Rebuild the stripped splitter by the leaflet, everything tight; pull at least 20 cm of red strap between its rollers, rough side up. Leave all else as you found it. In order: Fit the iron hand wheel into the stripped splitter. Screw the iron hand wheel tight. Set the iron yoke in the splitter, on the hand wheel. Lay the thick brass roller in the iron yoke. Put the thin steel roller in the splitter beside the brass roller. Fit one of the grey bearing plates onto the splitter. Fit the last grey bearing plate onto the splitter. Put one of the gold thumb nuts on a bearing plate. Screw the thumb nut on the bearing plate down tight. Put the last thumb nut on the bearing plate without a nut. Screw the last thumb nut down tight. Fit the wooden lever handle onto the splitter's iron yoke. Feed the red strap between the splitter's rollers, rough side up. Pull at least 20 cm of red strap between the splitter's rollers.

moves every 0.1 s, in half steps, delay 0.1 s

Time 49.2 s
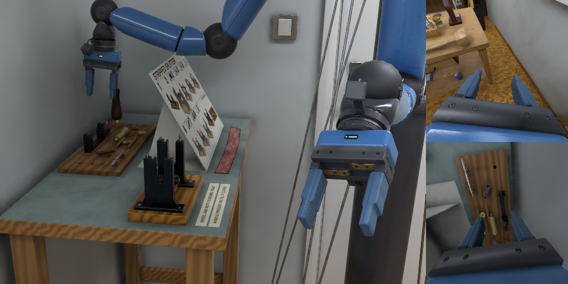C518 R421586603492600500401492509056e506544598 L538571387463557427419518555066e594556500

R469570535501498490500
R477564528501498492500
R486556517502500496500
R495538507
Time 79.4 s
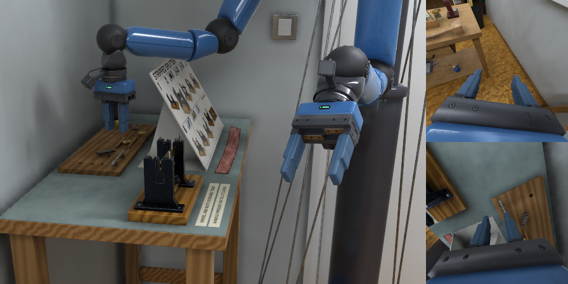C518 R440598564500600500407500537031e508541606 L537571424464557427418518555066e593556537

R487524537500468500500
R484526544500464500500
R489518531500474500500
R493510517500486500500
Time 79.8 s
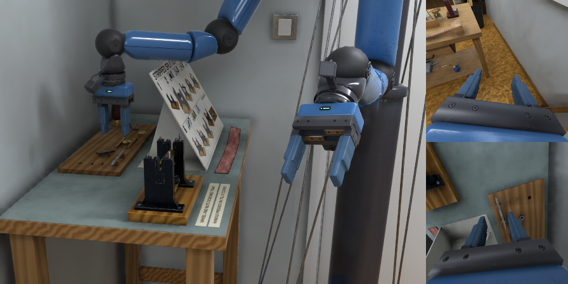C518 R438601569500600500402500520046e507542608 L537571424464557427418518555066e593556537

R498504504500494502500
hold
hold
R500498502500500500500
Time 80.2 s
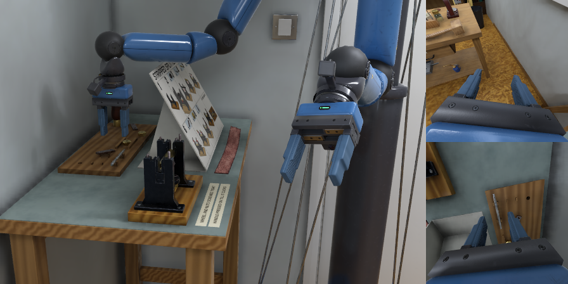C518 R437603571500600500401500513046e508542609 L537571424464557427418518555066e593556537

hold
hold
R500500500
hold
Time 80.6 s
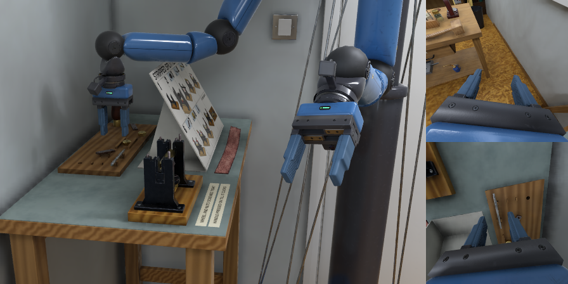C518 R437603572500600500401500513046e508542609 L537571424464557427418518555066e593556537

hold
R500532504505498490480
R501564510510498477500
R501562512510500477500
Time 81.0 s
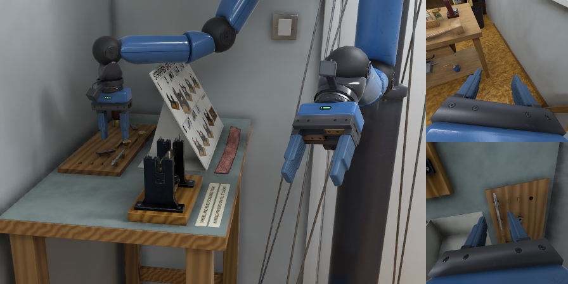C518 R437608572506600503401505512046e505541608 L537571424464557427418518555066e593556537

R499548508509500483500
R501542506507498487500
R503536506505498491500
R507528505
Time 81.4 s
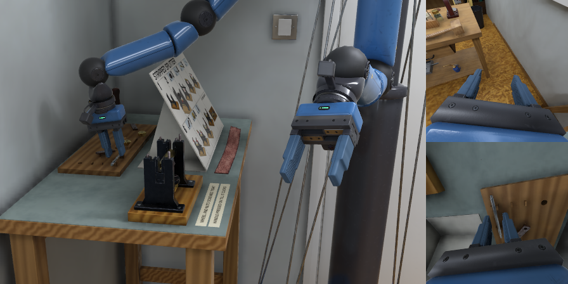C518 R437619574518598509402517512026e492529602 L537571424464557427418518555066e593556537

R506516503500500498500
R506508503
hold
hold
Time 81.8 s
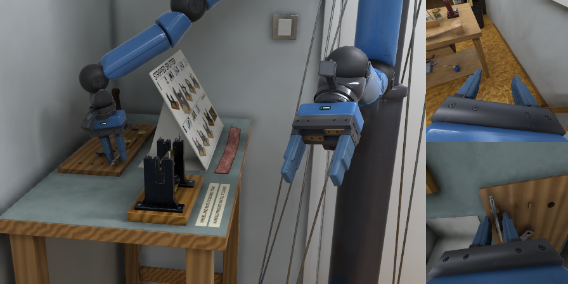C518 R438622575520598509403518512026e485520599 L537571424464557427418518555066e593556537

hold
R500500500500500500473
hold
hold
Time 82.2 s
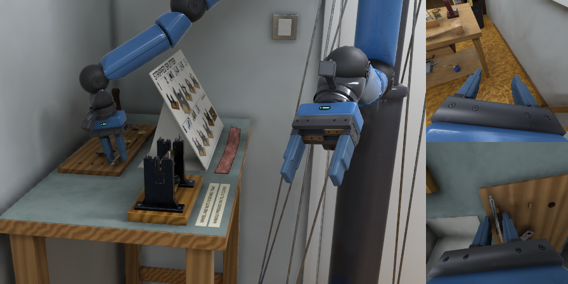C518 R438622575520598509402518512026e485520599 L537571424464557427418518555066e593556537

hold
hold
hold
hold
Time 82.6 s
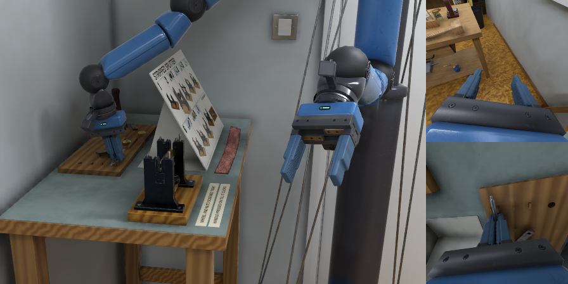C518 R438622575520598509402518512007e485520599 L537571424464557427418518555066e593556537

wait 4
R498486498
R500470500
R504462502
R506444497
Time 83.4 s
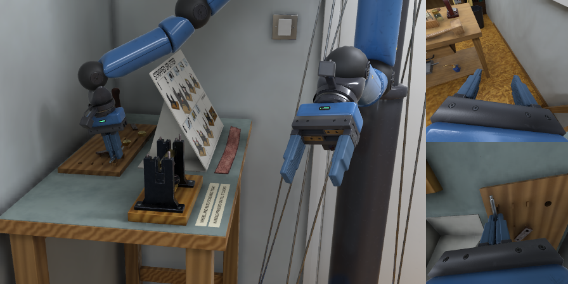C518 R437619574520598509402518512006e490526601 L537571423464557427418518555066e593556537

R507424491
R518424474
R528436457
R537454438
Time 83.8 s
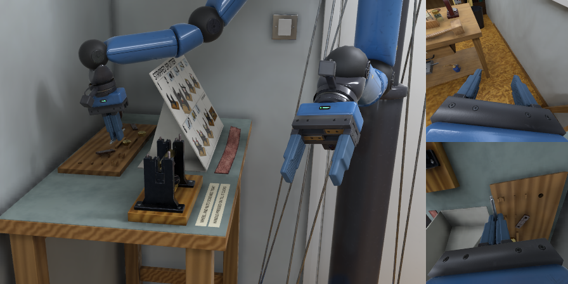C518 R439605572519598509402518512006e498534604 L537571424464557427418518555066e593556537

R545466422498502500500
R550472413
R552474413
R552474413498500498500
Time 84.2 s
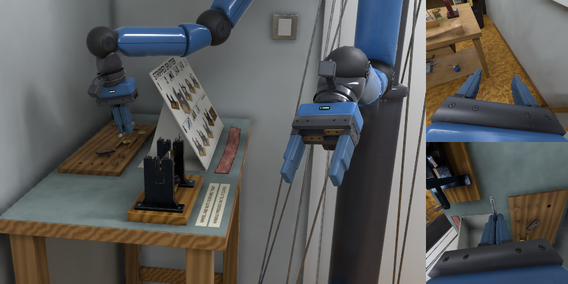C518 R449596556519598508402518513006e502535598 L537571424464557427418518555066e593556537

R552474413496500500500
R552474413496502500500
R552474413
R551476415498500500500
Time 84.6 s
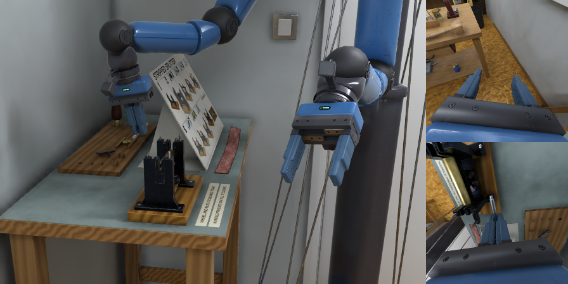C518 R461591536519598507403518513006e506532589 L537571424464557427418518555066e593556537

R547482419496500500500
R537496438
R524512460
R512520481
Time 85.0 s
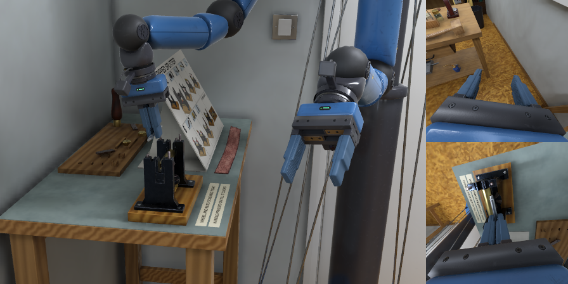C518 R471587519519598505403518513006e509527579 L537571423464557427418518555066e593556537

R504518496
R498510502
R498504502
R500500500
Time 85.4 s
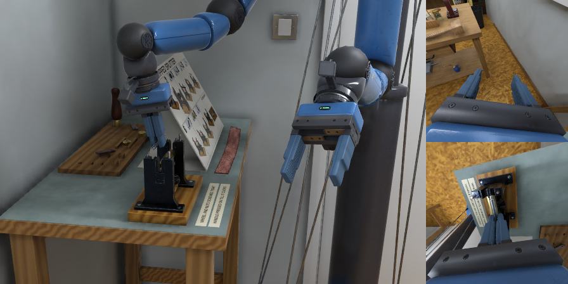C518 R472591517519598505403518513006e509525577 L537571424464557427418518555066e593556537

hold
hold
hold
hold
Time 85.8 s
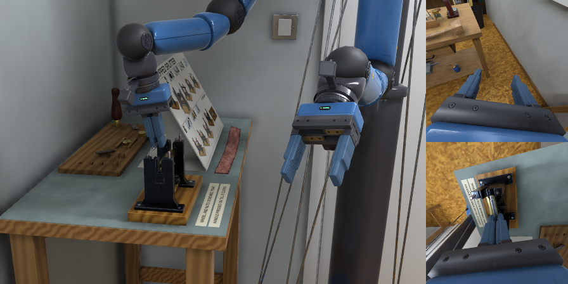C518 R472591517519598505403518513006e509525577 L537571424464557427418518555066e593556537

hold
hold
R498498502
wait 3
R500506500501500510500
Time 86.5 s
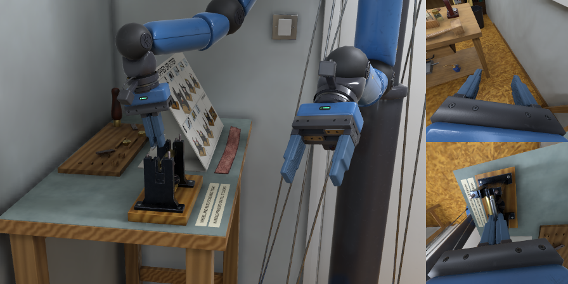C518 R472591517519598505403518513006e509525577 L537571424464557427418518555066e593556537

R500510500502500520500
R500510500502500524500
R502510500502500522500
R502506502501500514500
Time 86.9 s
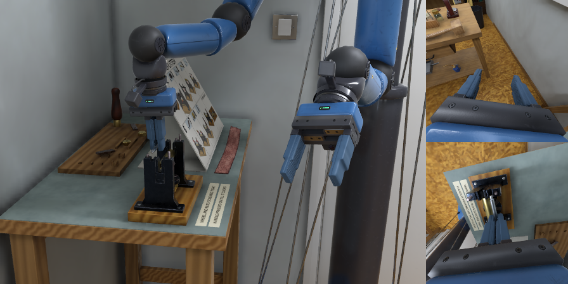C518 R472593517505600506401504514006e513529579 L537571424464557427418518555066e593556537

R500504504
R498506504504500500500
R498508502508500497500
R500508500508500499500
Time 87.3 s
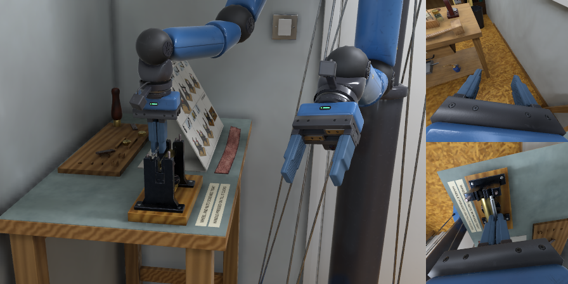C518 R472595517501600508401500514006e515531579 L537571424464557427418518555066e593556537

R500506498504500500500
hold
R498500502
hold
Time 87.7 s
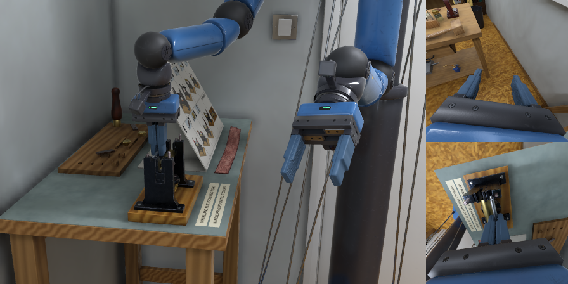C518 R472596517502599511401501514006e514528577 L537571424464557427418518555066e593556537

R500500502
hold
hold
R500502500500500500512
hold
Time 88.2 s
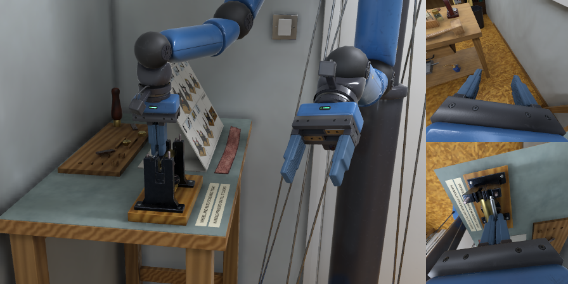C518 R472596517502599511401500514006e514528577 L537571424464557427418518555066e593556537

hold
hold
hold
hold
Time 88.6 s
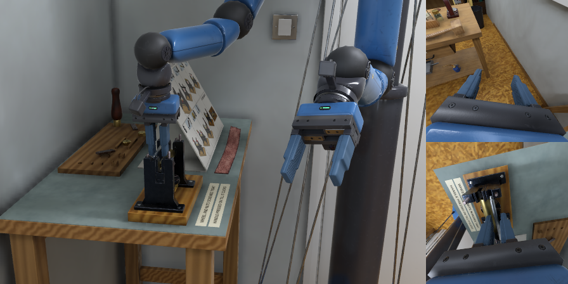C518 R472596517502599511401500514018e514528577 L537571424464557427418518555066e593556537

hold
hold
R498454504
R493418511500502500529
R477440536498508502500
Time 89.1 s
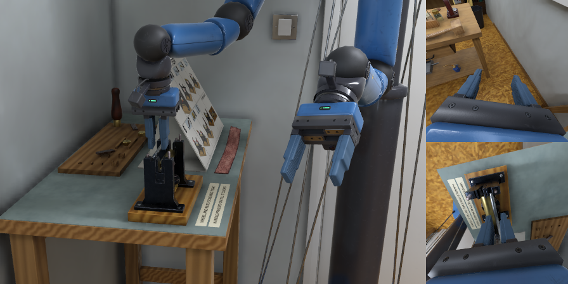C518 R471589518502599511401500514018e514529578 L537571424464557427418518555066e593556537

R462480564498514502500
R451506581498516500500
R446518589496518502500
R444524593496518502500
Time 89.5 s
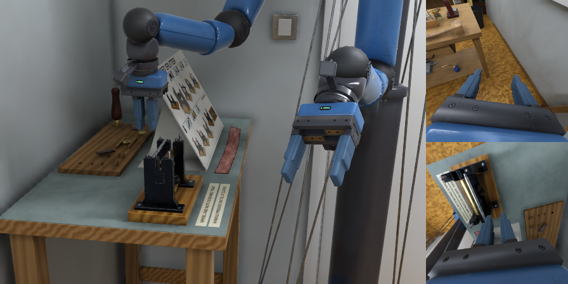C518 R463586532502600509403500524018e513534586 L537571424464557427418518555066e593556537

R444522591496518502500
R444522589496518502500
R444522589498518502500
R444522589498518502500
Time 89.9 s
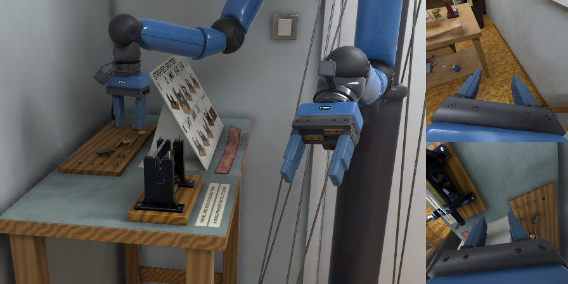C518 R450591552501600505407499538047e511540598 L537571424464557427418518555066e593556537

R444522589496518502500
R444522591496518500500
R444522591496518500500
R446522587496518502500
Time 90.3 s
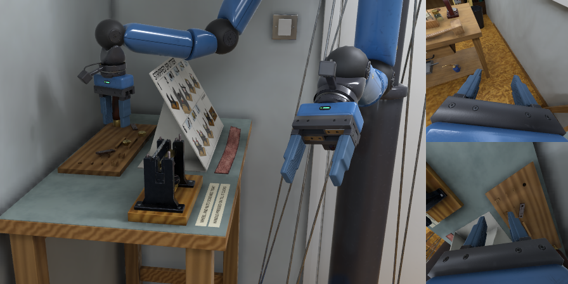C518 R437596572501600502414500550047e508542608 L537571424464557427418518555066e593556537

R449524583498518502500
R460530566498514502500
R472534545498508502500
R486530521
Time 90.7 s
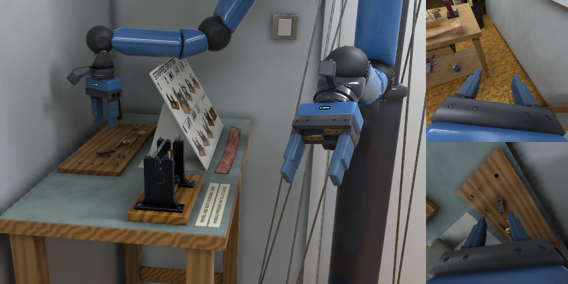C518 R427602589500600500420500560047e503541615 L537571424464557427418518555066e593556537

R496520504
R500510498
R500504498
hold
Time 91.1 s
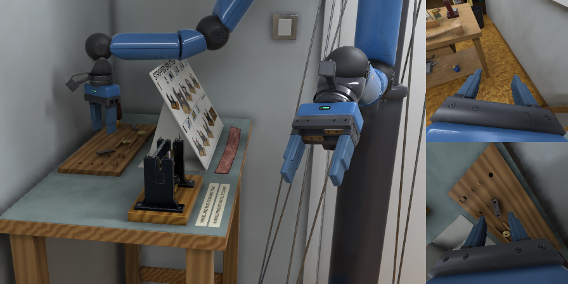C518 R426606590500600500420500561047e502540616 L537571424464557427418518555066e593556537

hold
hold
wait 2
R502478500500498500500
R502462498500494500500
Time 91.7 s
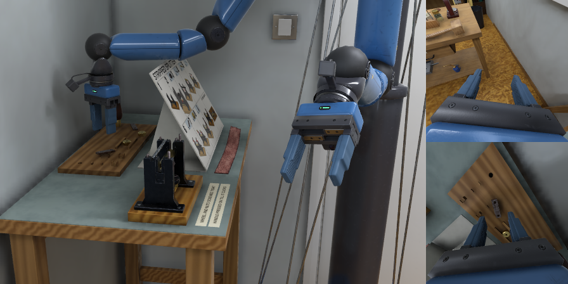C518 R426606590500600500420500560047e502540616 L537571424464557427418518555066e593556537

R500482498500494500500
R500510500
R500516500
R500512500
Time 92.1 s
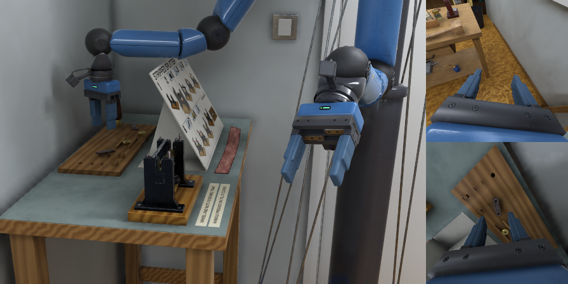C518 R426604590500600500418500558047e502541616 L537571424464557427418518555066e593556537

R500506500
hold
hold
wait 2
R500484500
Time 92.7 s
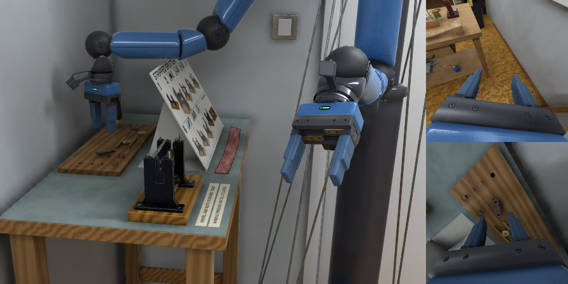C518 R426605590500600500418500558047e502540616 L537571424464557427418518555066e593556537

R500472500500498500500
R500490500
R500514500
R500518500
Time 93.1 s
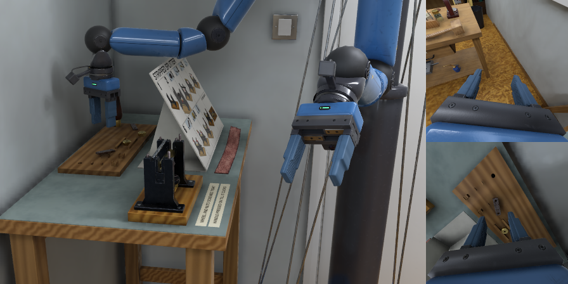C518 R426602590500600500418500557047e502541616 L537571424464557427418518555066e593556537

R500512500
R500506500
hold
hold
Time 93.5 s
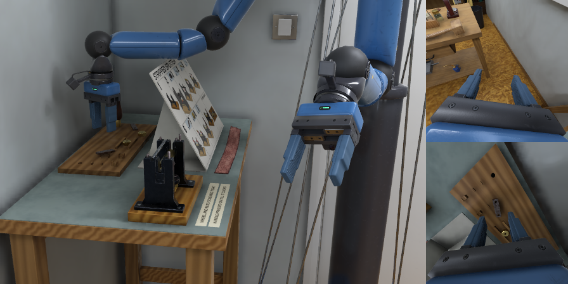C518 R426605590500600500418500557047e502540616 L537571424464557427418518555066e593556537

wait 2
R498542500495500492485
R498582500491502485500
R498580502491502487500
R500556500495500494500
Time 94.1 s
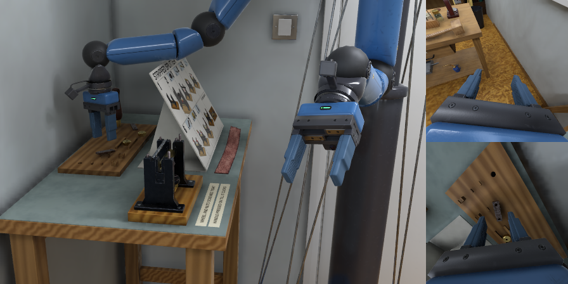C518 R426614590506600496419507558047e496537615 L537571424464557427418518555066e593556537

R502530500498500498500
R502510500
hold
hold
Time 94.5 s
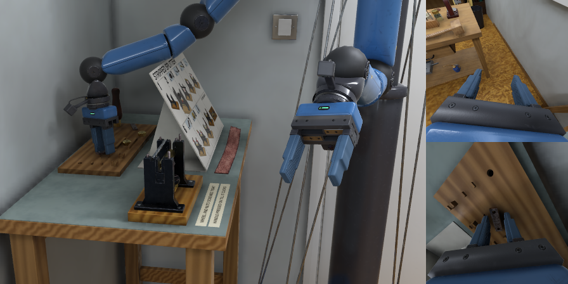C518 R426623590509599494419511558032e491532614 L537571424464557427418518555066e593556537

hold
R500500500500500500468
hold
hold
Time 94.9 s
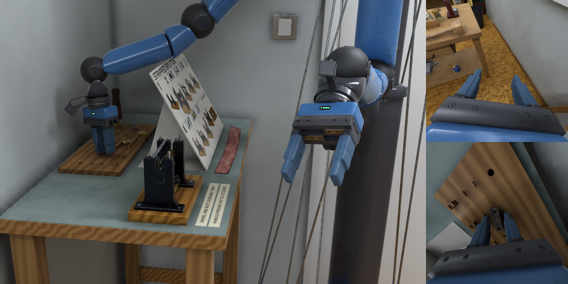C518 R426622590509599494419511558032e491532614 L537571424464557427418518555066e593556537

hold
hold
hold
hold
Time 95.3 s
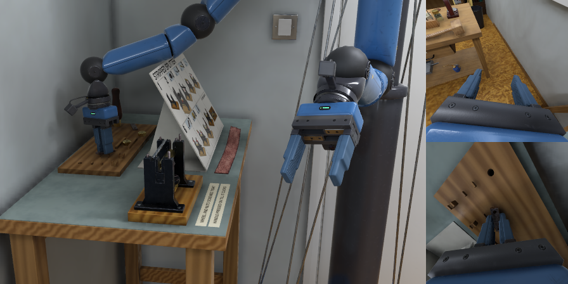C518 R426622590509599494419511558015e491532614 L537571424464557427418518555066e593556537

hold
R500474500
R500450498
R505436484
R509432463
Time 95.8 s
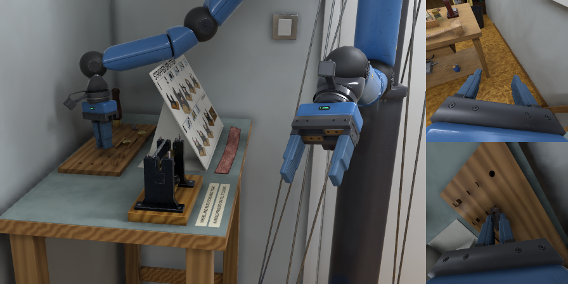C518 R426617590509599494419511558015e494535615 L537571424464557427418518555066e593556537

R514446432500498500500
R520464408500492500500
R525470399500482502500
R531470401500472504500
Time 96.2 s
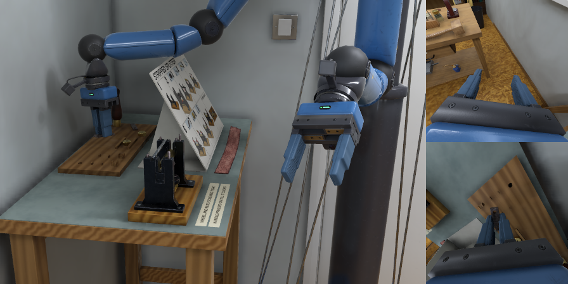C518 R429605576508599494417510555015e497536610 L537571424464557427418518555066e593556537

R540470406501458506500
R546468411501446508500
R553470415503434508500
R557470417505426508500
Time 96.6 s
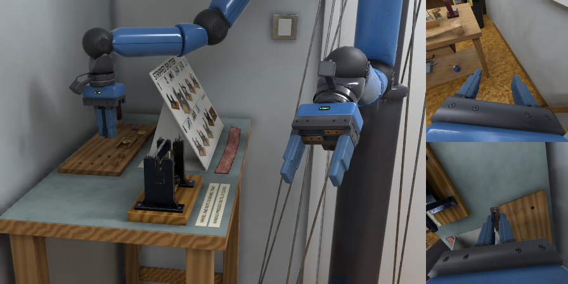C518 R437599555505600497404506527015e501535600 L537571423464557427418518555066e593556537

R557470415505422508500
R557470417505420506500
R559470414507420505500
R559470414509420505500
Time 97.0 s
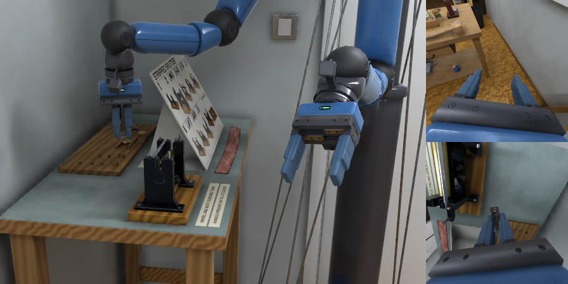C518 R450592536499600502405500469015e507534590 L537571424464557427418518555066e593556537

R559470416510420503500
R557468417510420503500
R557470419512422501500
R555476423512426501500
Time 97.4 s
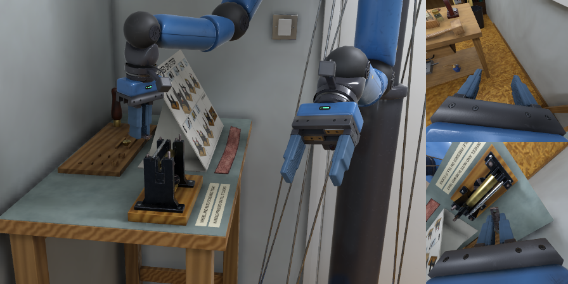C518 R463585517492599508441502419015e513528578 L537571424464557427418518555066e593556537

R543492438510442499500
R528510459508462499500
R514518481504480500500
R504518496
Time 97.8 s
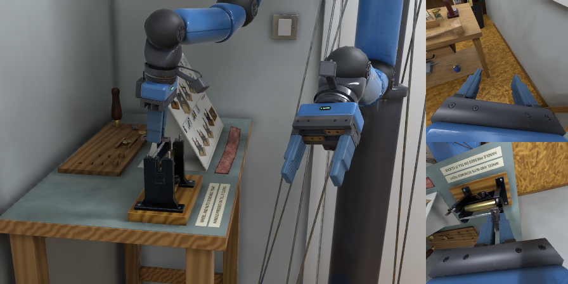C518 R472584503488599512482510402015e516519567 L537571423464557427418518555066e593556537

R498512502
hold
R500500500
hold
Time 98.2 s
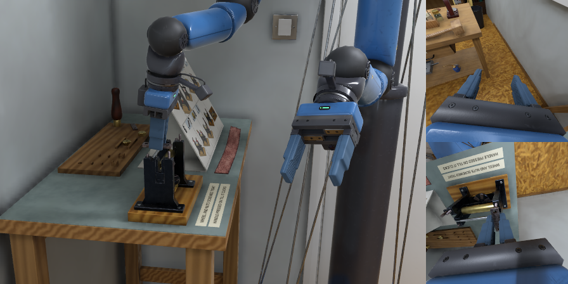C518 R473587503488599512485510402015e516518566 L537571424464557427418518555066e593556537

hold
hold
hold
R500504500494498501500
